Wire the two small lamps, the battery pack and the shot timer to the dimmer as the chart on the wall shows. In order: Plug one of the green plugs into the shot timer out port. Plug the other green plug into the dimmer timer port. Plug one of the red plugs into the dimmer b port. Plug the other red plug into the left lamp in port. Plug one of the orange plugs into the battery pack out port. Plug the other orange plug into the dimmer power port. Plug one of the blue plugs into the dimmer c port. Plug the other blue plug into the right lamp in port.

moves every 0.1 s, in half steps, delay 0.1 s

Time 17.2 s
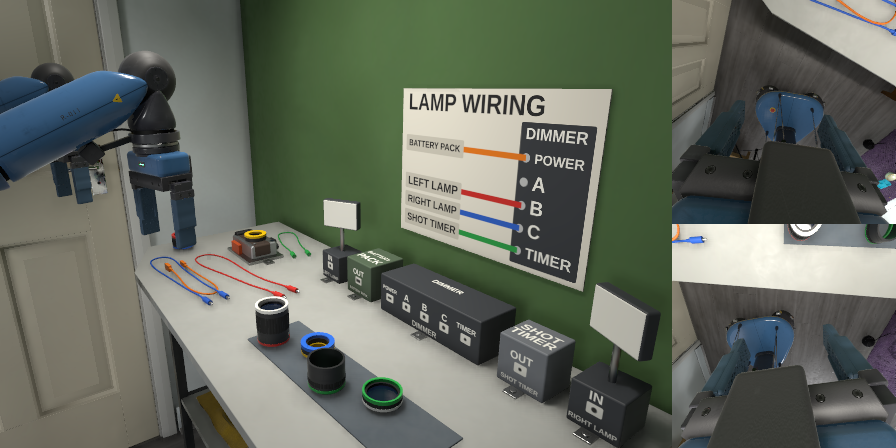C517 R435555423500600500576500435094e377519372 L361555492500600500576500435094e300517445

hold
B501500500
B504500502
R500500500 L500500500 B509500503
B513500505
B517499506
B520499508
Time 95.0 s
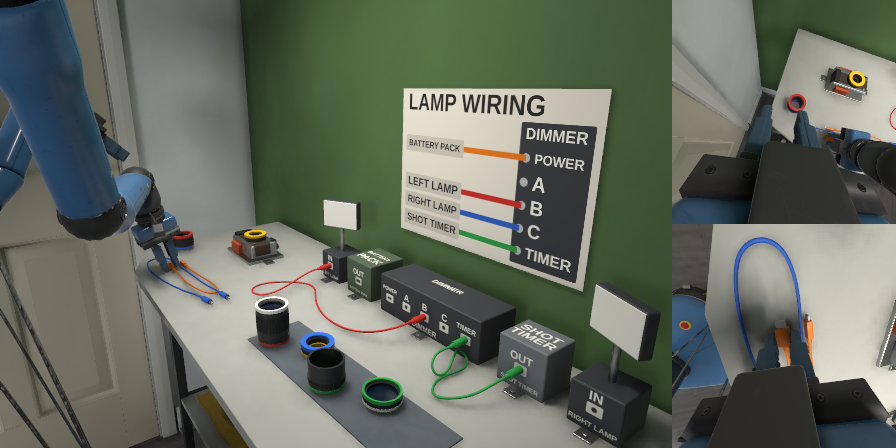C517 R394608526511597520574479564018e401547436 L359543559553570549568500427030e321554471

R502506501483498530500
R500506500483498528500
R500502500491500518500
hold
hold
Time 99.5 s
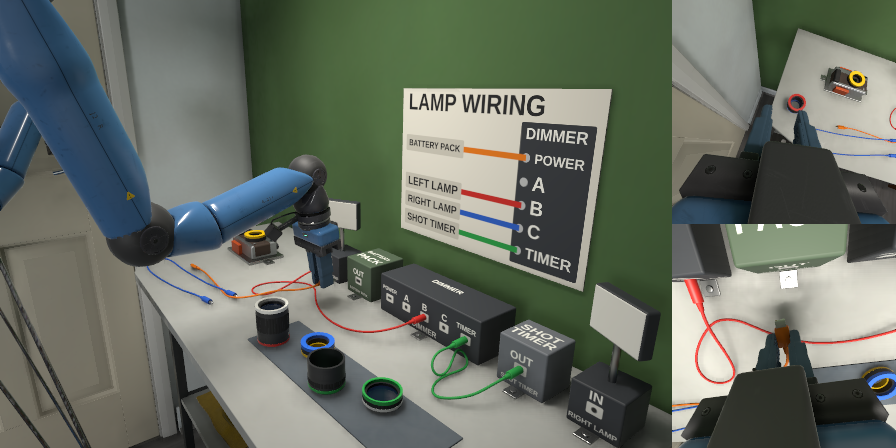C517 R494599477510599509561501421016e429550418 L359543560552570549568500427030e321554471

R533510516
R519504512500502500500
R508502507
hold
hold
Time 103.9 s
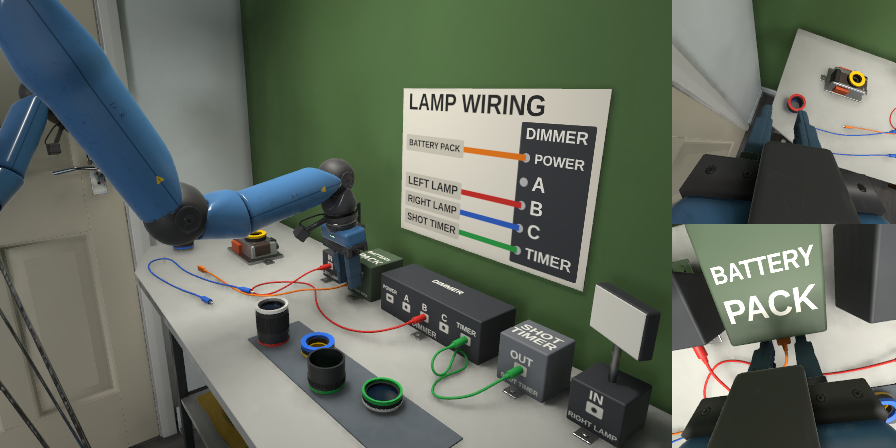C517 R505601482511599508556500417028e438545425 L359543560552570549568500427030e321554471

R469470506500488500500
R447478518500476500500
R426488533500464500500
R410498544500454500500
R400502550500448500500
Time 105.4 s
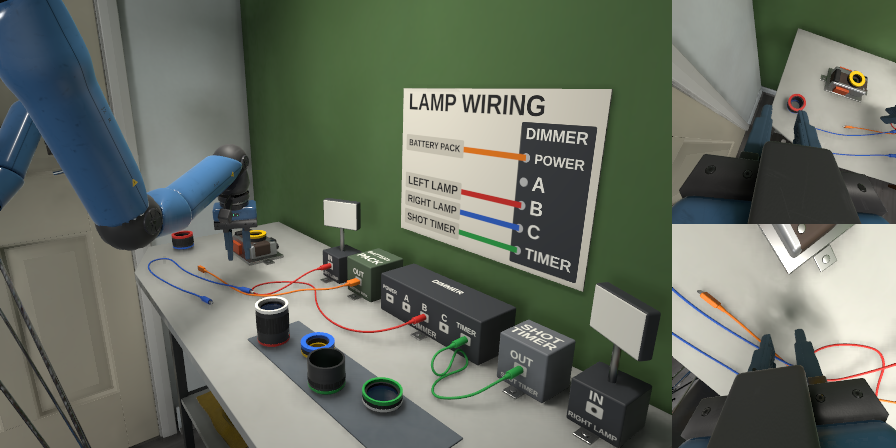C517 R438597514497599512597500522028e417549431 L359543560552570549568500427030e321554471

R404504545499450502500
R415502540501456502500
R440500528502468501500
R464500517500482500500
R486500506500492500500
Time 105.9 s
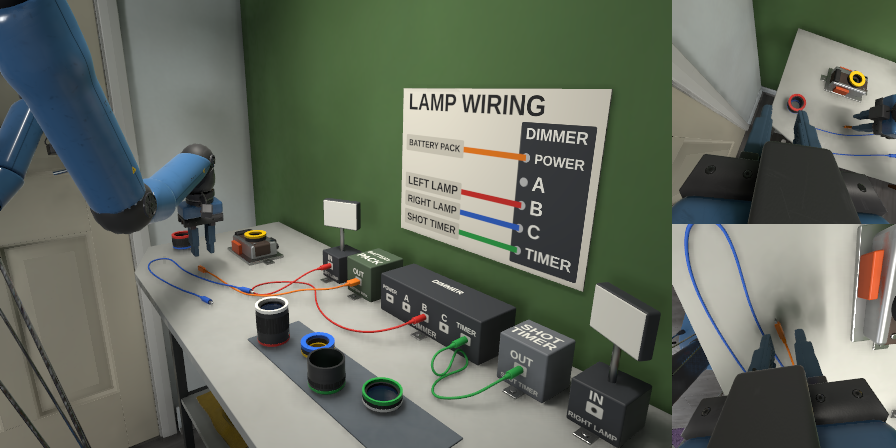C517 R414598525493599510579500561028e412545440 L359543560552570549568500427030e321554471

R498500499
hold
hold
R500506492488496505486
R501514484476490510500
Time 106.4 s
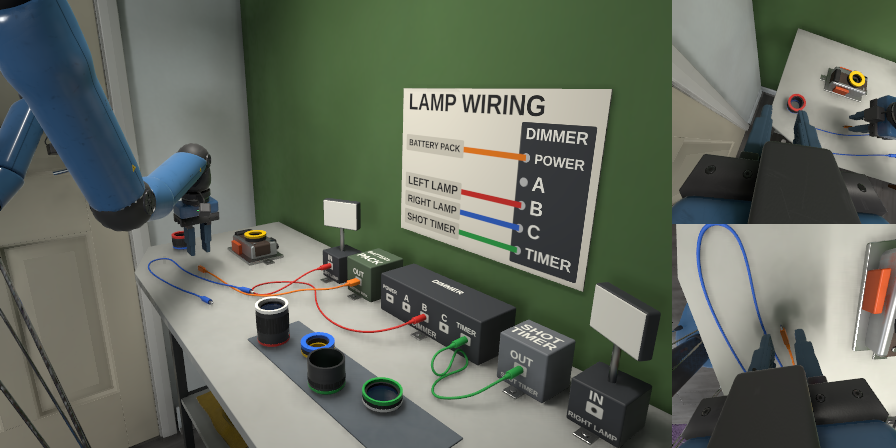C517 R413598526492599509577500564028e411544441 L359543560552570549568500427030e321554471

R500522477467484513500
R502526471461482513500
R502520480472488509500
R501512490486494504500
R500506494
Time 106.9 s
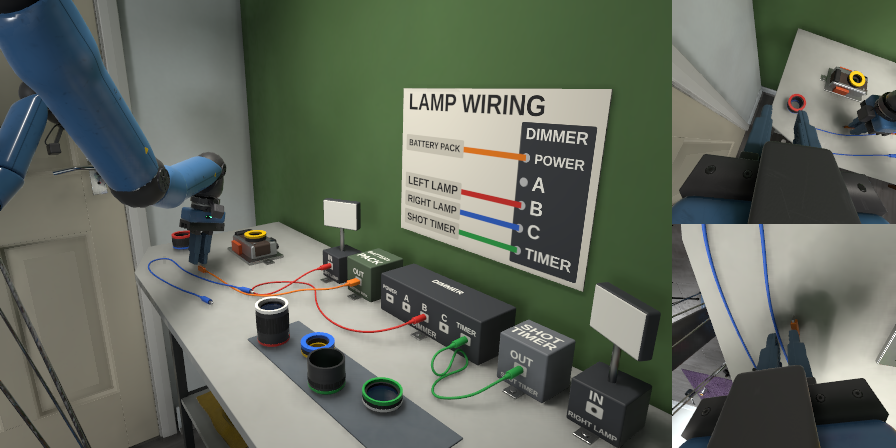C517 R413604520483597481567526569014e414537453 L359543560552570549568500427030e321554471

hold
hold
hold
R499506502
R499512502
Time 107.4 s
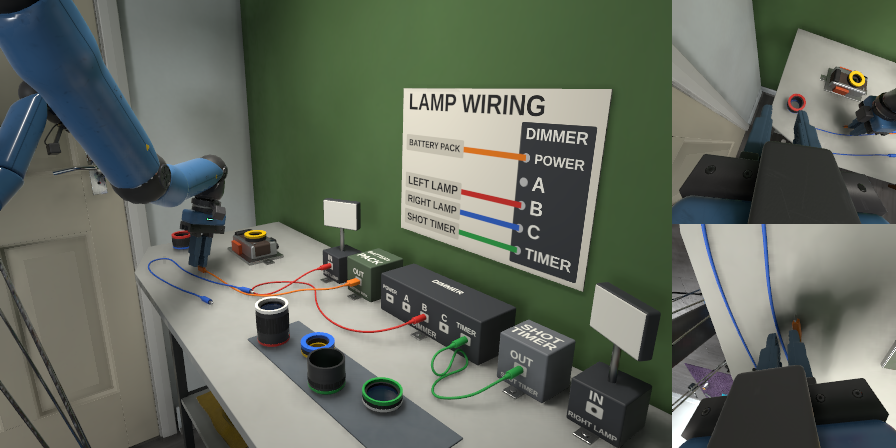C517 R413605520482596478567528569014e414536454 L359543559552570549568500427030e321554471

R501508502
R503506503
R505506506
R505504506501498498500
R503506505512500489500
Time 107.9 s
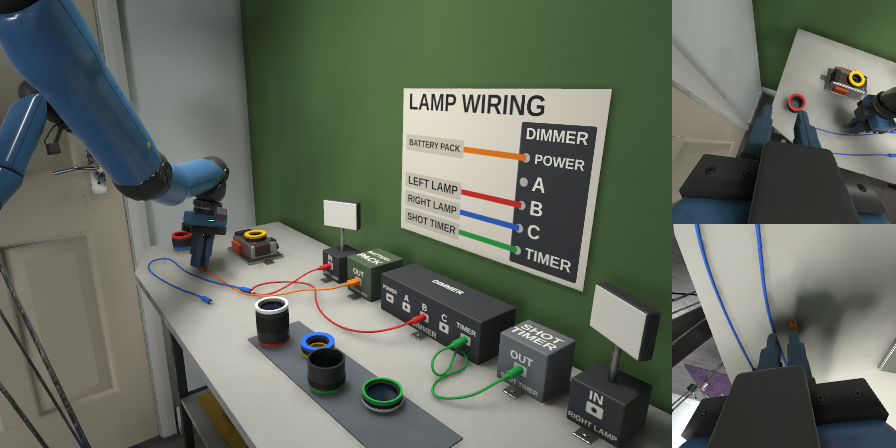C517 R414606521483596479567527569013e415535455 L359543559552570549568500427030e321554471

R501508502523500480500
R499510498526500474500
R497508497527500472500
R499508498529500473500
R500508500526500474500
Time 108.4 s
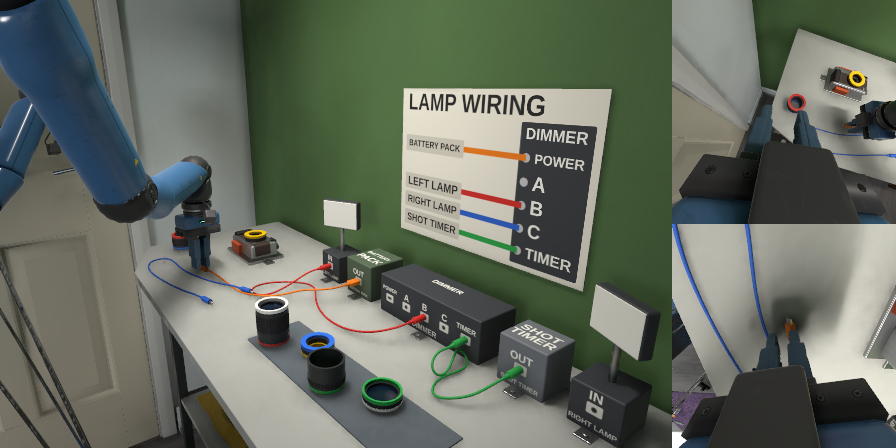C517 R414606521503600500569498572014e409545440 L359543559553570549568500427030e321554471

R503506503523500478500
R507504506520500481500
R507504506512500489500
R505504504504500495500
R505506504
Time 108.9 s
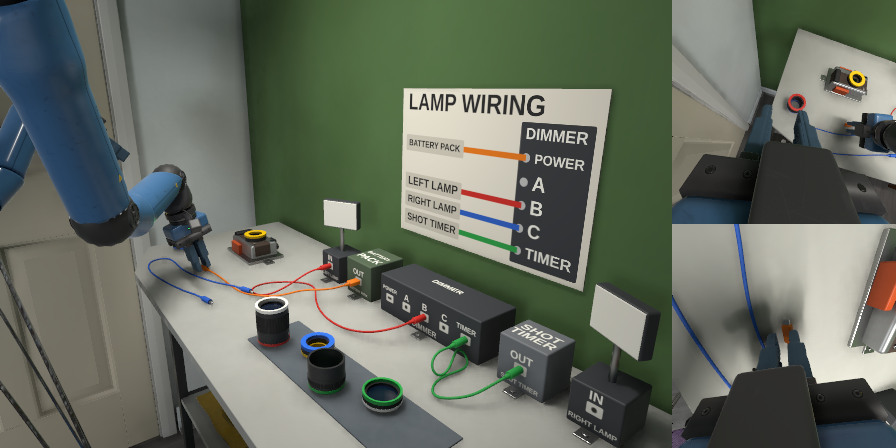C517 R415607523519597517567475570014e407548433 L359543560552570549568500427030e321554471

R505506506
R508502509
R510500509501500502500
R508500509508498509500
R505500506513496514500
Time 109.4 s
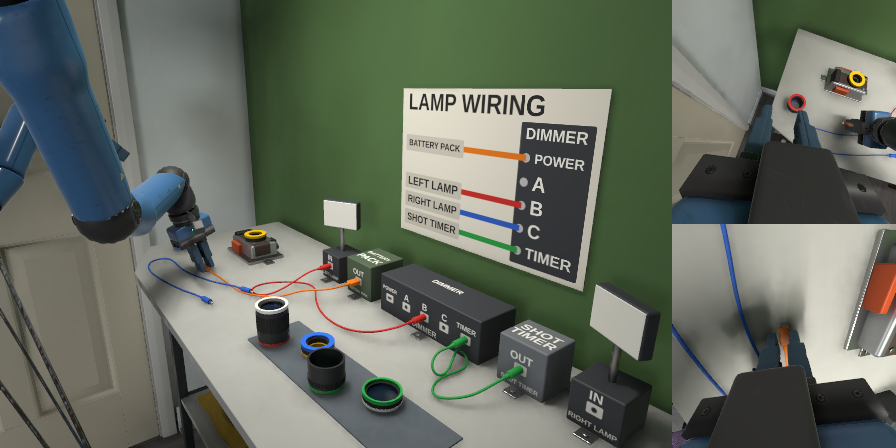C517 R417608524519597517567474570014e407547435 L359543560552570549568500427030e321554471

R504502501500496521500
R502504499486496527500
R500506500481498530500
R500508500480500527500
R500510500487500517500
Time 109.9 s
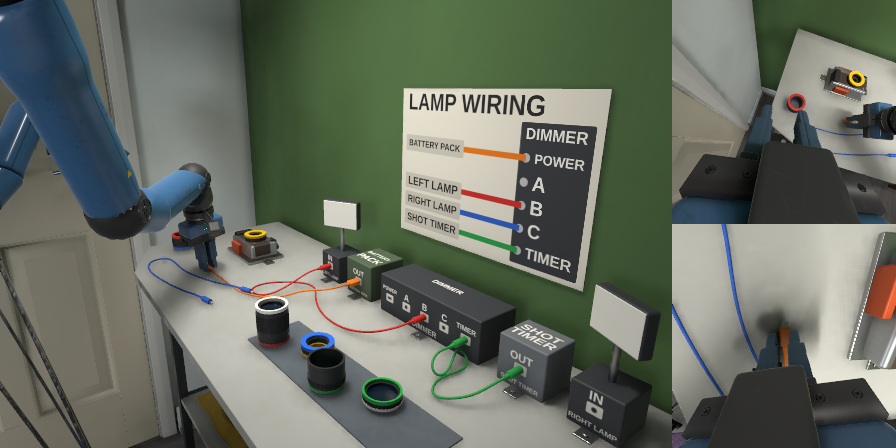C517 R418608525498599514569491572014e411546438 L359543559553570549568500427030e321554471

hold
hold
hold
R497504497
R497498497498500499515
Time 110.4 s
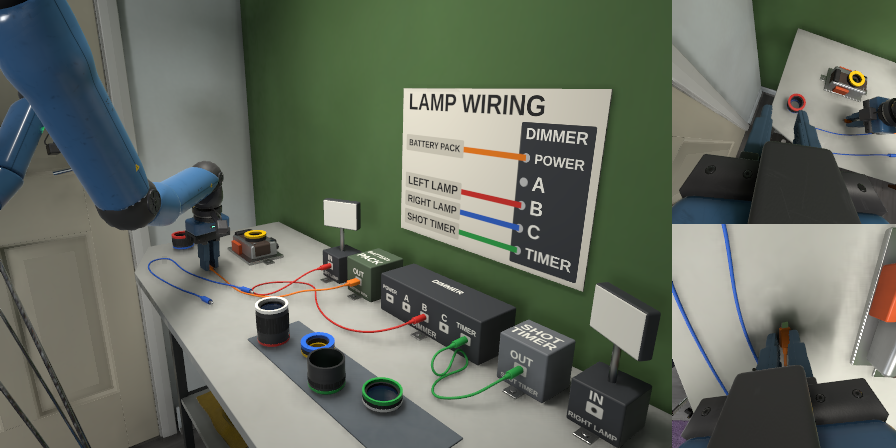C517 R418608526491599509569499572015e413544441 L359543559553570549568500427030e321554471

R499492498
R498488499
hold
hold
hold
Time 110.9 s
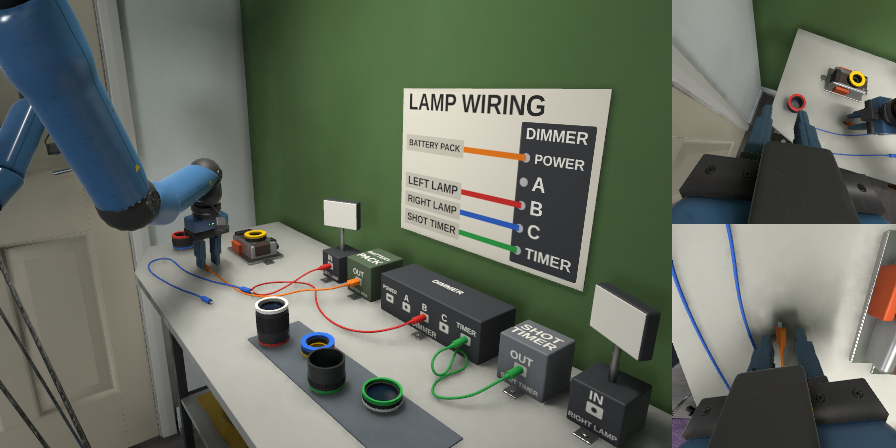C517 R418607525492599508569500572030e413544441 L359543560552570549568500427030e321554471

hold
hold
hold
R501498498
R501494498501500498485
R502490501502502494500
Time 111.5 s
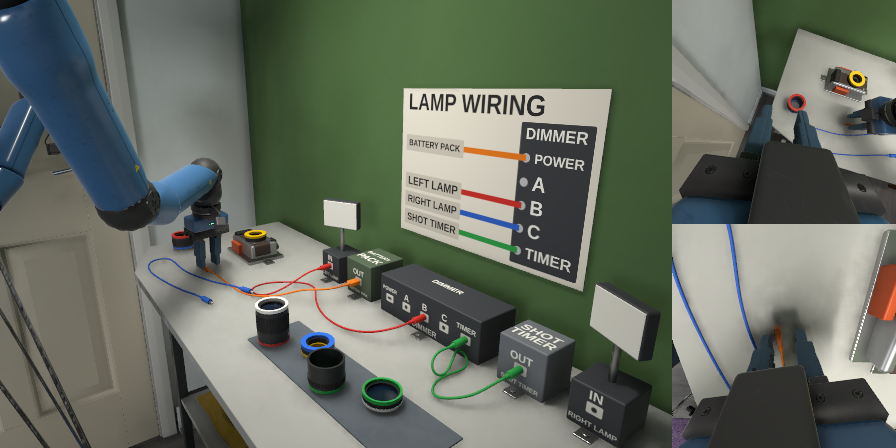C517 R418606525492599509569499572030e413544441 L359543560552570549568500427030e321554471

R503488503508504481500
R505492504513508464500
R506496502512510460500
R506500502508508471500
R503502503504506485500
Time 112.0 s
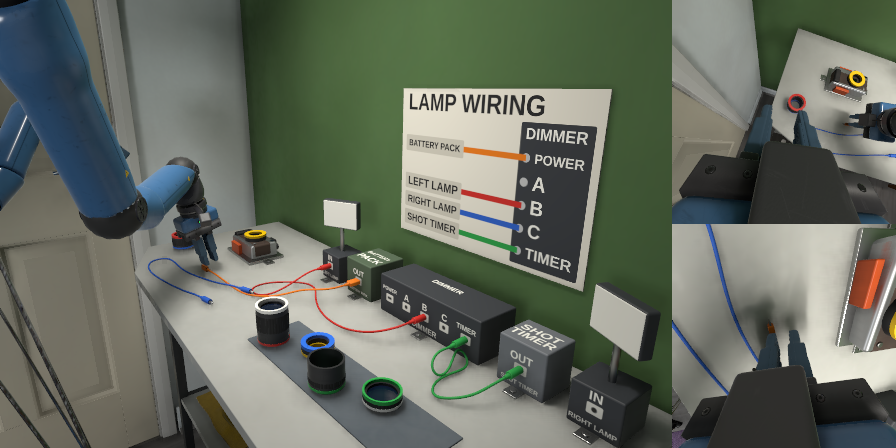C517 R419604526517597516571477567015e409546437 L359543560552570549568500427030e321554471

hold
R500500500501500498500
hold
hold
hold
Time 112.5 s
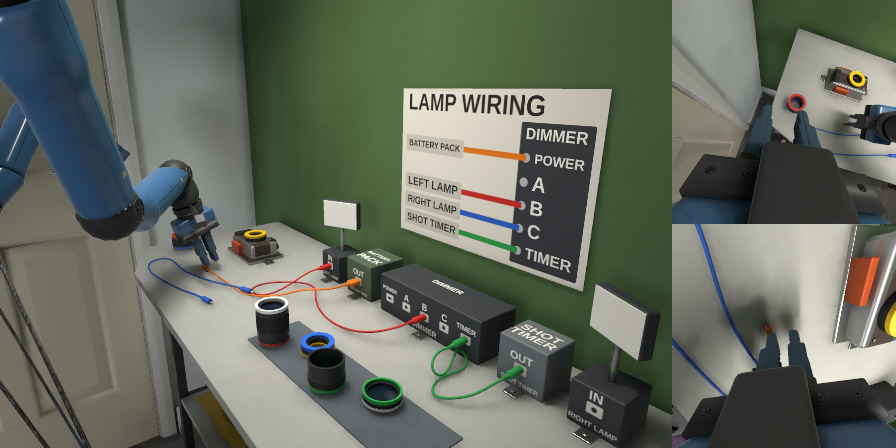C517 R419605526522596517571473565015e407547436 L359543560552570549568500427030e321554471

R500506500
R500512500
R499508498
R497506495
R493504494
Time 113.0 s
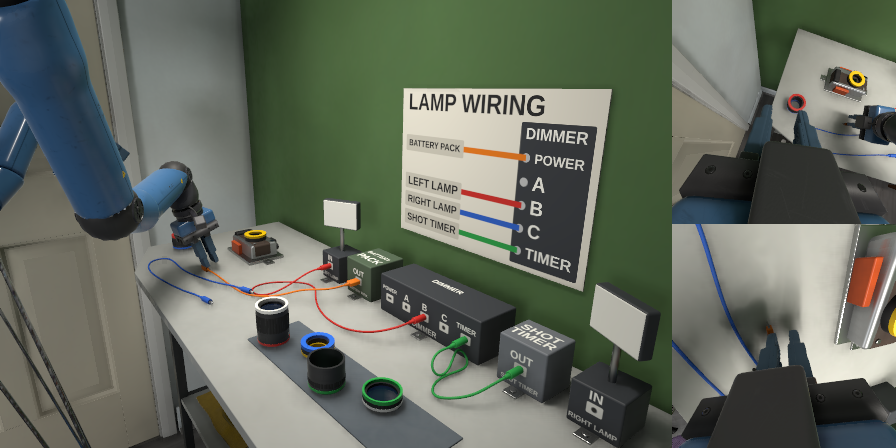C517 R419606526522596517570473565014e407547436 L359543559552570549568500427030e321554471

R493504494498500501500
R495506494488500511500
R499506498479500523500
R500506500475500528500
R500504500473500528500
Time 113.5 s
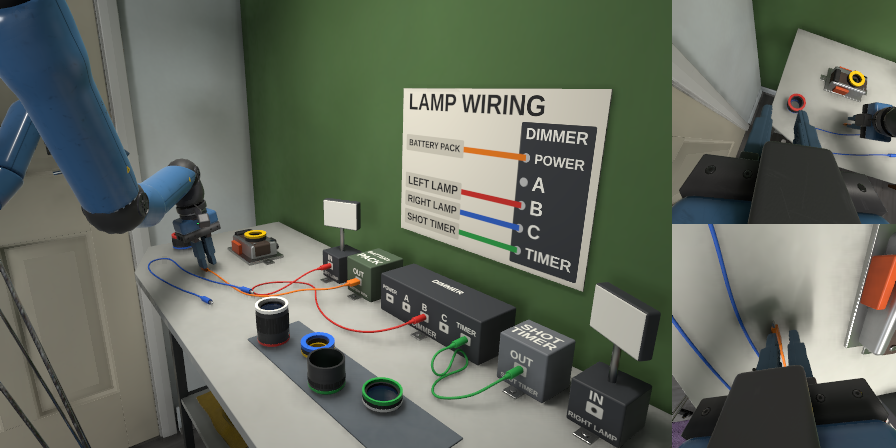C517 R418606525510599507573488567014e409545440 L359543559552570549568500427030e321554471

R499504498473500528500
R499506498474500526500
R495504494476500524500
R492502491481500522500
R493504494490500512500
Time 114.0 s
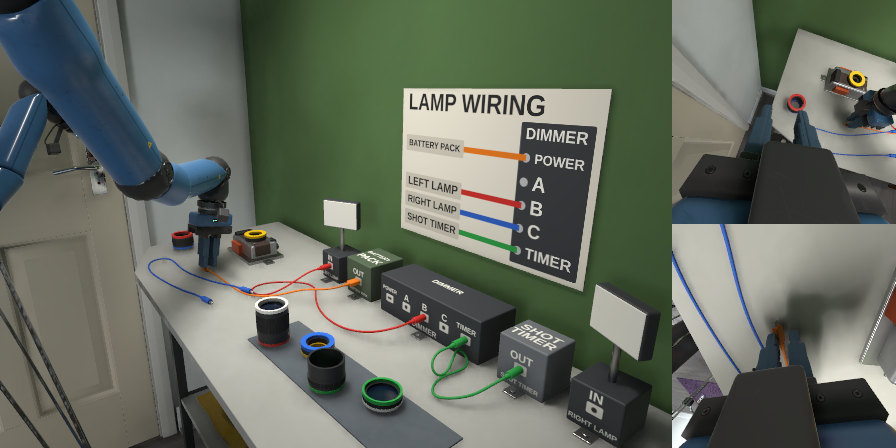C517 R417607524485598483572522566015e415535455 L359543560552570549568500427030e321554471

R495504494
R495504494
R495506494
R493504494
R490500491
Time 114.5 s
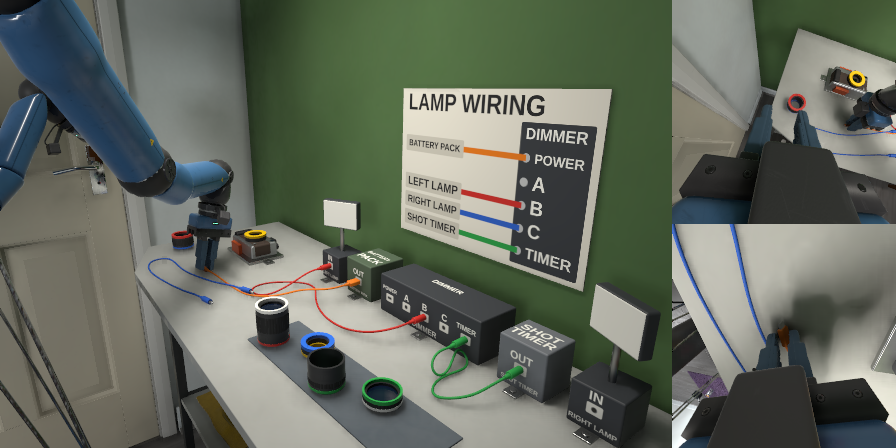C517 R416608522482597481571526566015e416534457 L359543560552570549568500427030e321554471

R492498493507502506500
R495500496516504511500
R497504495522504502500
R499504498526502489500
R498506499528502481500
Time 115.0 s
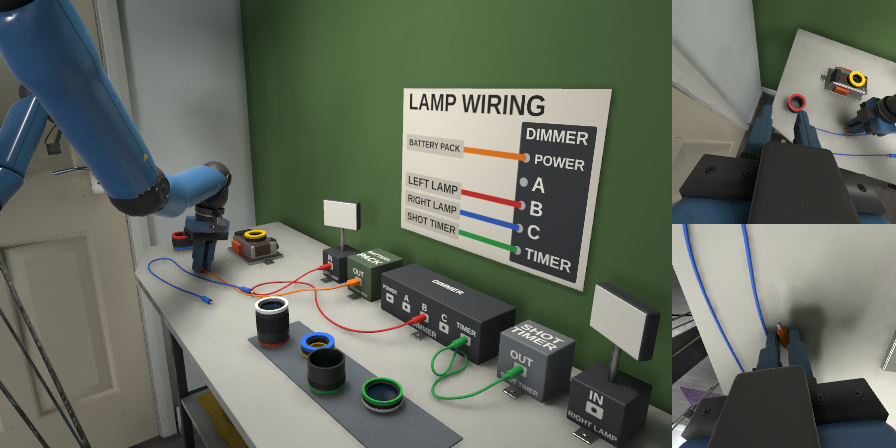C517 R414609521482598496572516567015e414542444 L360543560552570549568500427030e321554471

R498504499526502481500
R498502499516500488500
hold
hold
R500504500500500500500
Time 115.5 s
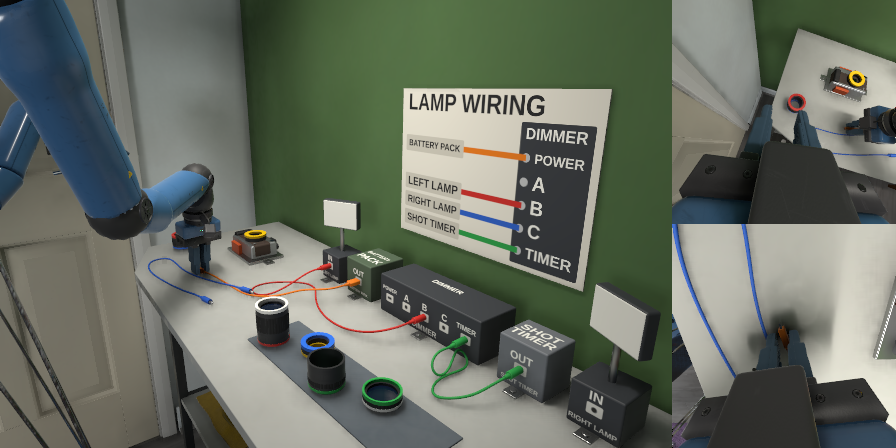C517 R414609521491599509573500568015e411547436 L359543559553570549568500427030e321554471

hold
hold
R500498500
R500492500500500500515
R500488500
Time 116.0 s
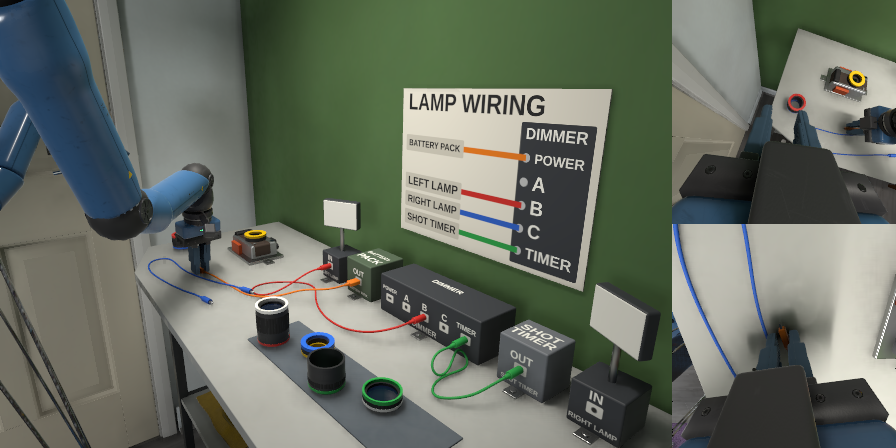C517 R414608521492599509573500568015e411547436 L359543559552570549568500427030e321554471

R500486500
hold
hold
hold
hold
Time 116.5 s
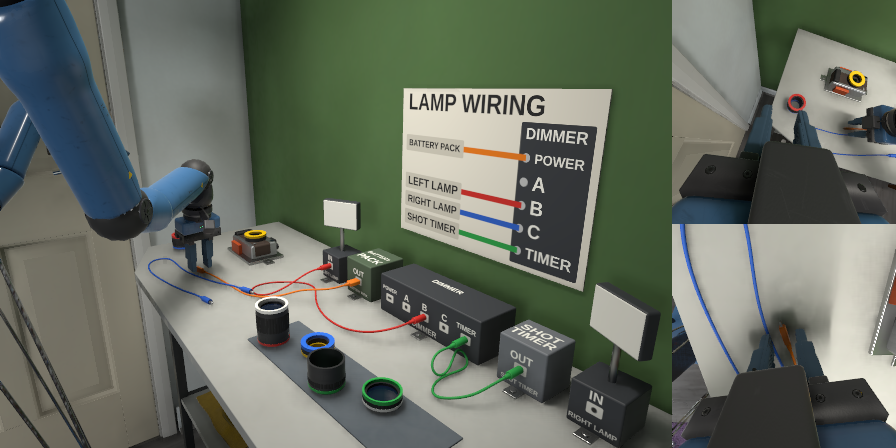C517 R414606521492599509573500568030e411547436 L359543560552570549568500427030e321554471

hold
R501492498496498501484
R499486496489494503500
R494488492471486508500
R493494490457480510500
R496496493464482510500
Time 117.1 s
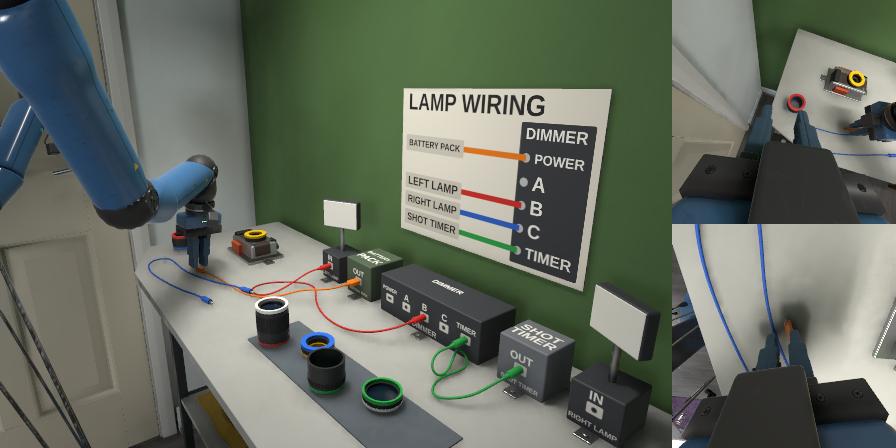C517 R413604519486598489566518573014e413541447 L359543559552570549568500427030e321554471

R498500493477488506500
R497502495489494503500
hold
R501498498
hold
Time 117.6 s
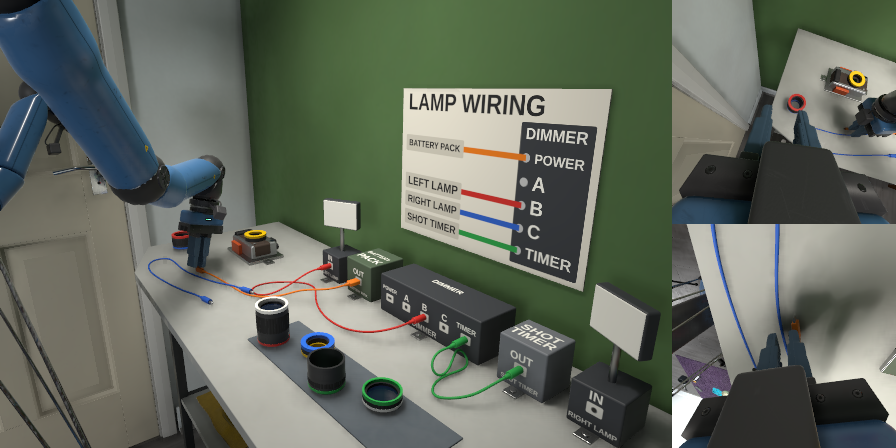C517 R412604518484596477561528574014e414536453 L359543559552570549568500427030e321554471

R500502500
R500508500
R500512500
R501506502
R503504503
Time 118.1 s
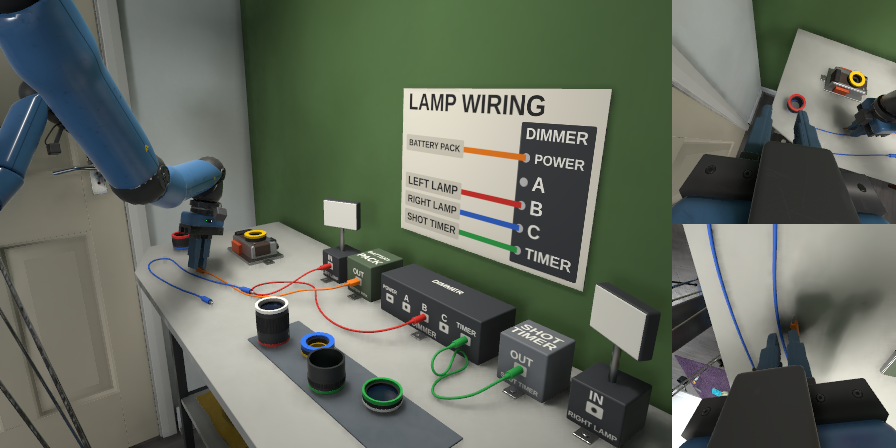C517 R413606519484596477561528574013e414536453 L359543560552570549568500427030e321554471

R505504506
R507504506501500498500
R505506506512500489500
R502508501525500480500
R497508497530500477500
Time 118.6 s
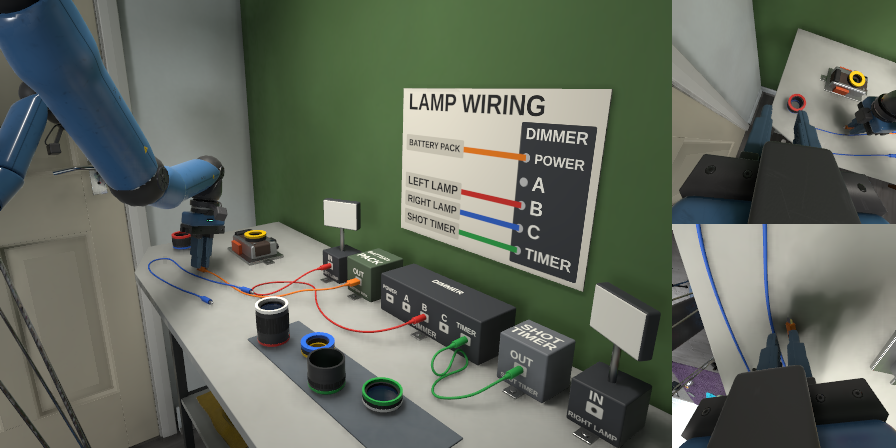C517 R414606520490598483562520576014e413537453 L359543560552570549568500427030e321554471

R497508497530500475500
R499508498528500475500
R500508500528500477500
R503506503525500478500
R505504506522504481500
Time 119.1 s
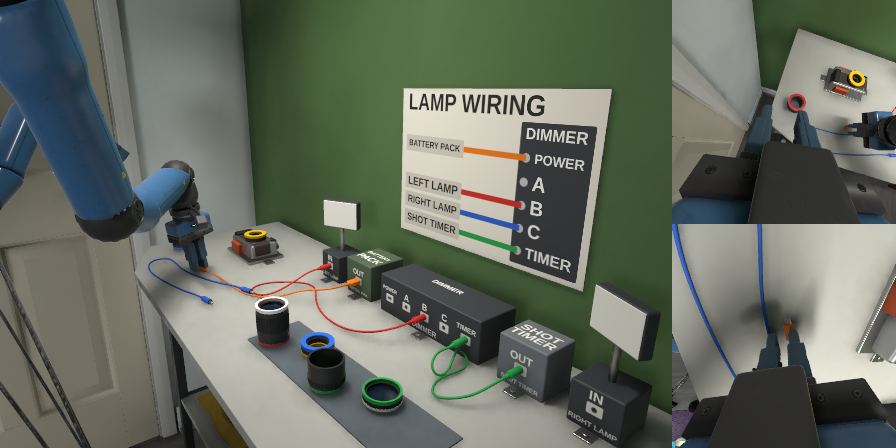C517 R414607520512599511563484576014e408547435 L359543559553570549568500427030e321554471

R507504506514506489500
R505504506503506497500
R503504505500506500500
R503504505500506500500
R503502505
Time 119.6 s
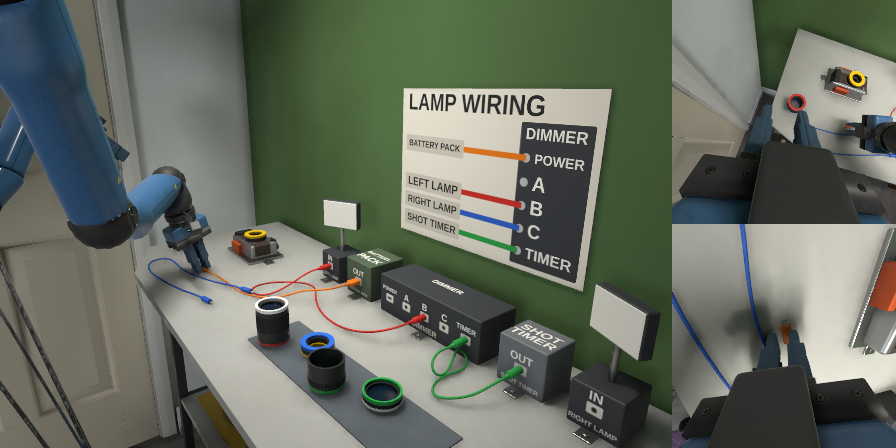C517 R415608522519597517565474571014e407549432 L359543560552570549568500427030e321554471

hold
hold
hold
R504500501500508500500
R505500504500514500500
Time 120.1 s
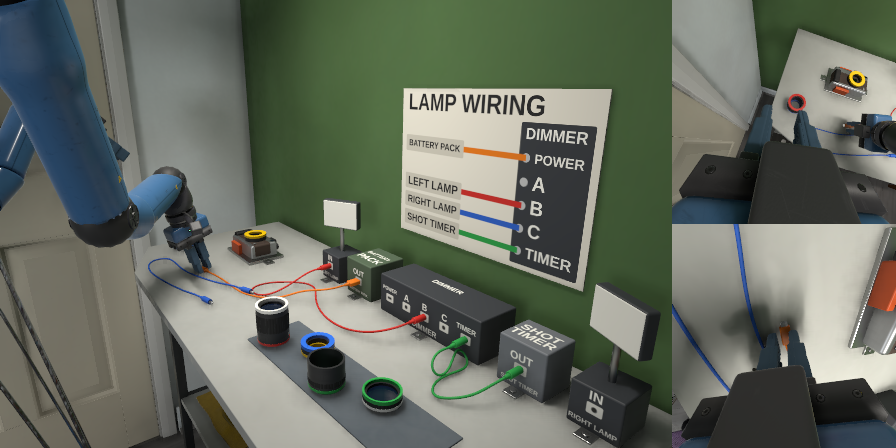C517 R416608522519597517567474570014e407548432 L359543560552570549568500427030e321554471

R507500504500516500500
R507500504500514500500
R505498504500510500500
hold
hold
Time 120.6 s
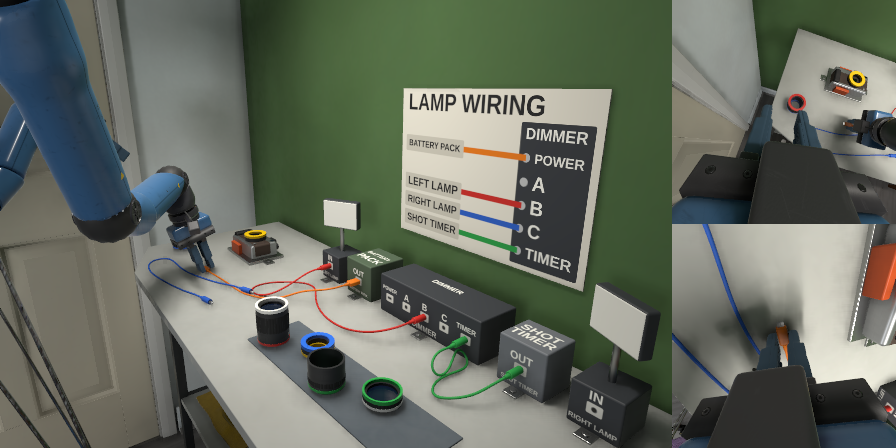C517 R417608523521597515575474561014e407547435 L359543560552570549568500427030e321554471

hold
hold
hold
hold
R499502502499498512500
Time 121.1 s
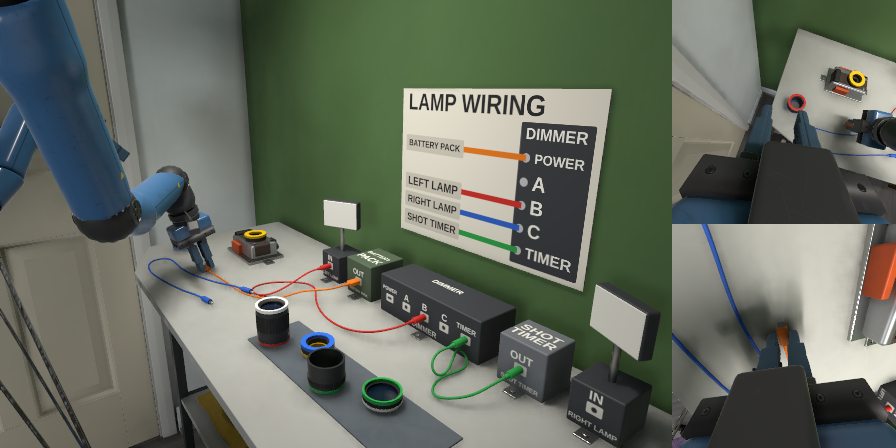C517 R417608523521597515575474561014e407547435 L359543560552570549568500427030e321554471

R501504502499496525500
R505506504494496536500
R504506501490498541500
R502502501492500529500
R500500500
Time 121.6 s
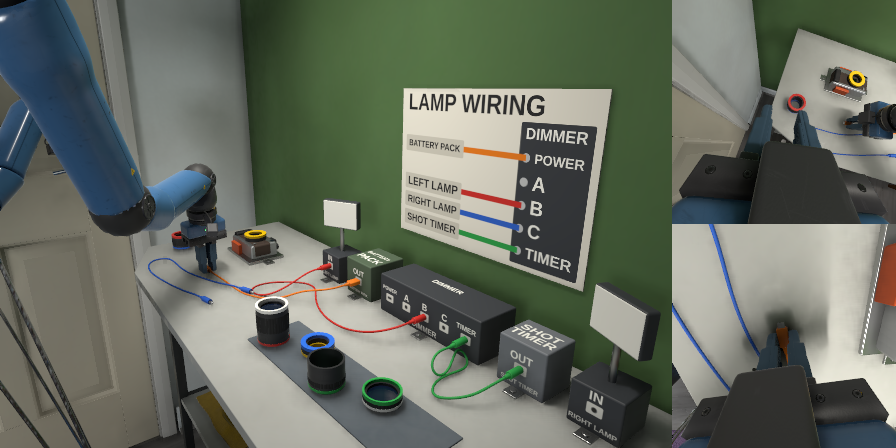C517 R418609524494599510577498564014e412546438 L359543560552570549568500427030e321554471

hold
hold
hold
hold
hold
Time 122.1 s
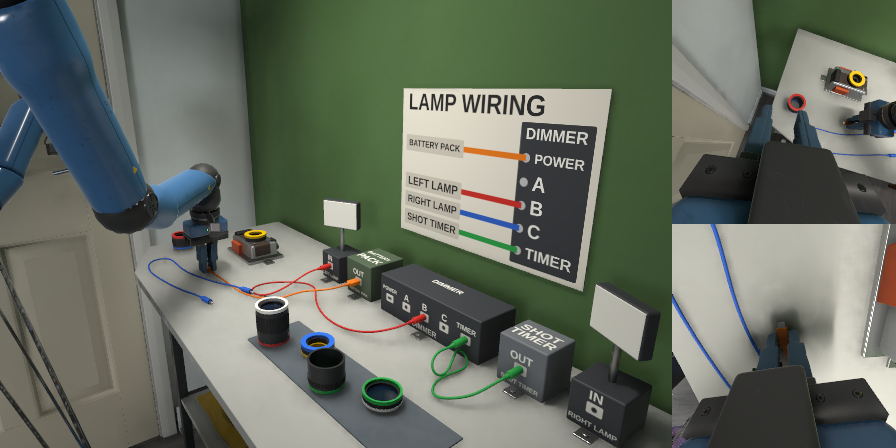C517 R418609524492599509577500564014e413545439 L359543559552570549568500427030e321554471

R500500500500500500486
hold
hold
hold
hold
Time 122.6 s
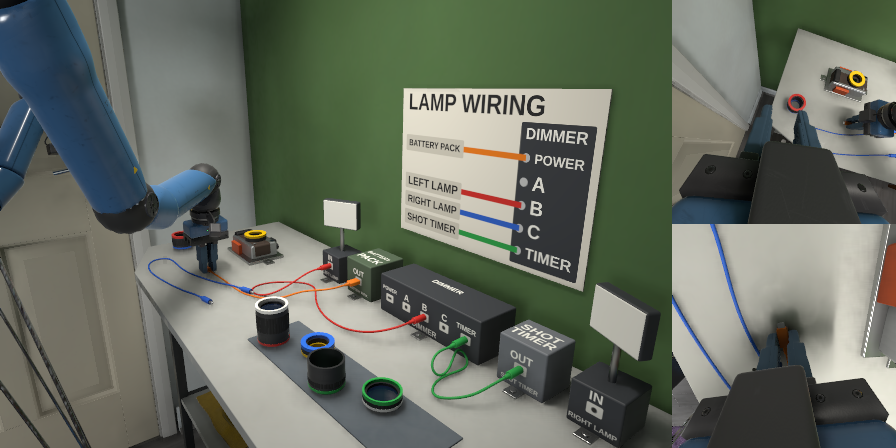C517 R418609524492599509577500564013e413545439 L359543560552570549568500427030e321554471

hold
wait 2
R500490500
R503480497
R516472488500508500500
R534466477500518500500
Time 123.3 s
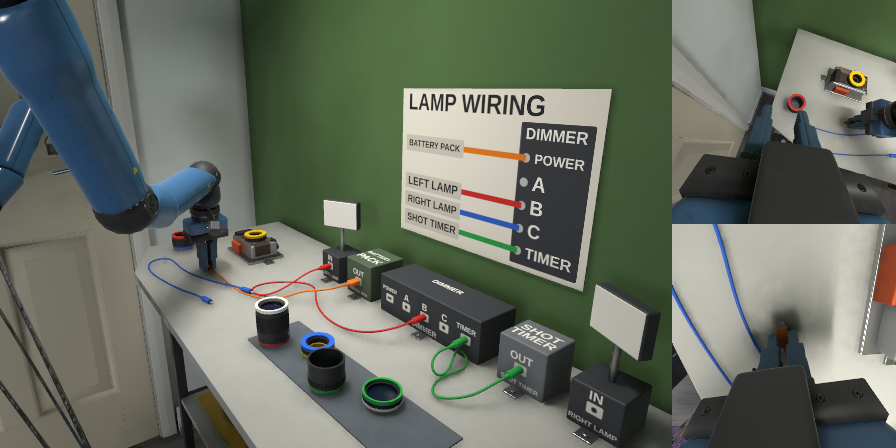C517 R418607524492599509577500564012e413545439 L359543560552570549568500427030e321554471

R557468461500528500500
R578472448500538500500
R589478438500544500500
R592480435498544499500
R592486435498546499500
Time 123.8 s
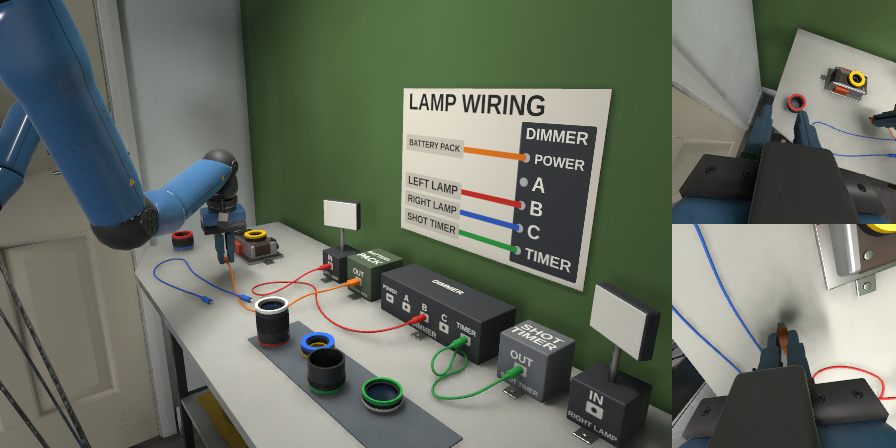C517 R435599512495599512592500539012e416549429 L359543560553570549568500427030e321554471

R592490435498546499500
R594496436498546499500
R594500436498548499500
R594500434498548499500
R594500434499546498500
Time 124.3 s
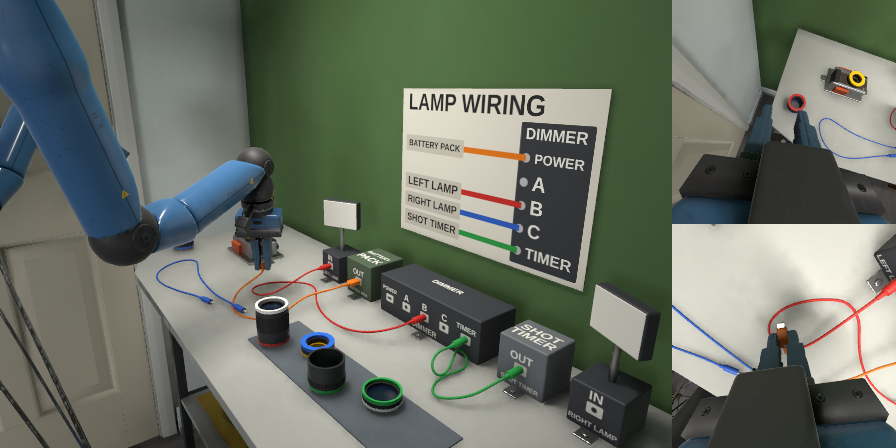C517 R463597492500599512600501491012e421552418 L359543560553570549568500427030e321554471

R594500434499546498500
R594500434500546500500
R594502434500548500500
R594504434498548499500
R594504434498546499500
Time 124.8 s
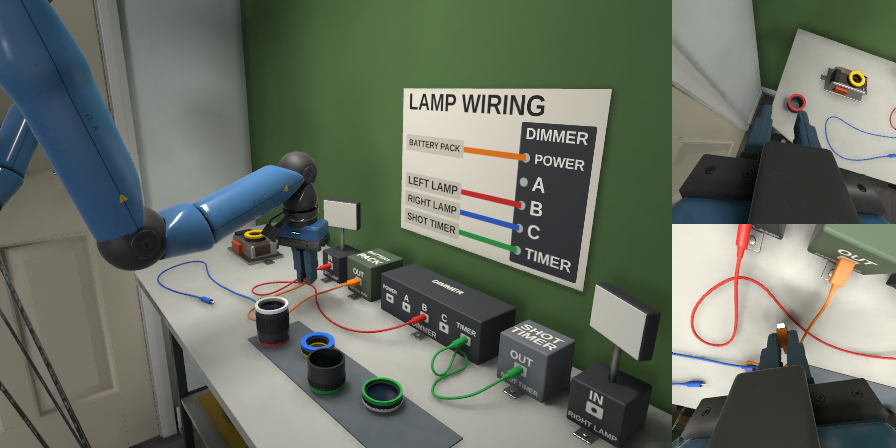C517 R486597475505599510588501452012e426551415 L359543560553570549568500427030e321554471

R594504436499544498500
R588506442499542498500
R580508455498536499500
R565508477500526500500
R549510496500514500500
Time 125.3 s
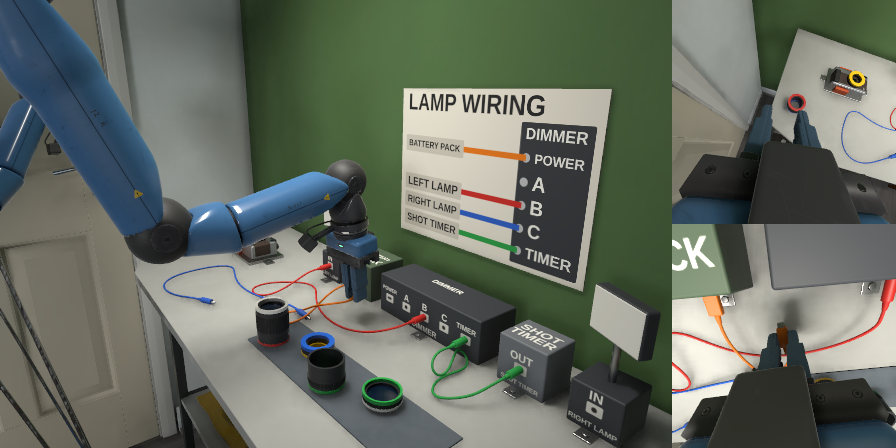C517 R510599459508599507562500421012e437548415 L359543559553570549568500427030e321554471

R531510507
R518506509
R508502507501500498500
hold
hold
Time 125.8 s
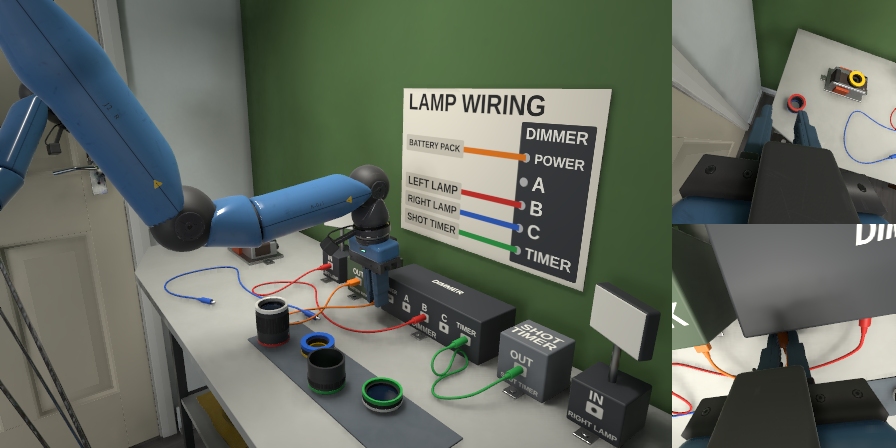C517 R518601460509599506557500418012e443545418 L359543560552570549568500427030e321554471

hold
hold
R503500503
R507498504
R508498507
R510498507
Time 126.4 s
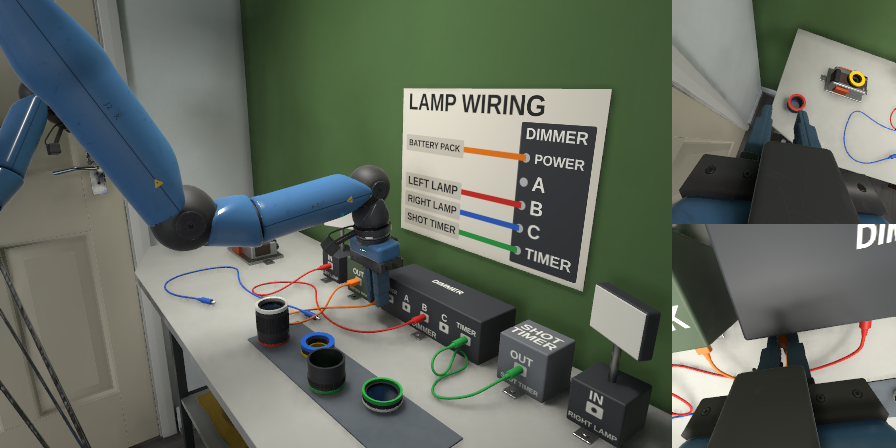C517 R519601460509599506557500418012e444545418 L359543560552570549568500427030e321554471

R510500507
R514500508
R518500511
R519500512
R521500514
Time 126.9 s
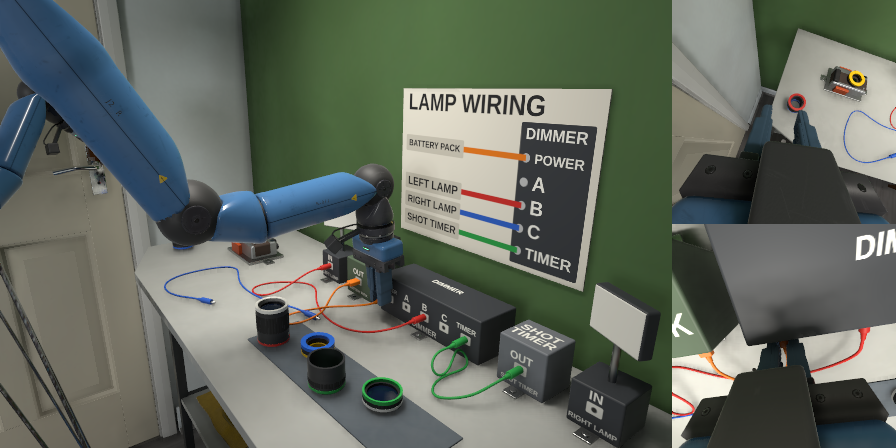C517 R520601461507600505557500418012e446544420 L359543559553570549568500427030e321554471

R519500514
hold
hold
R516500511
R512500508
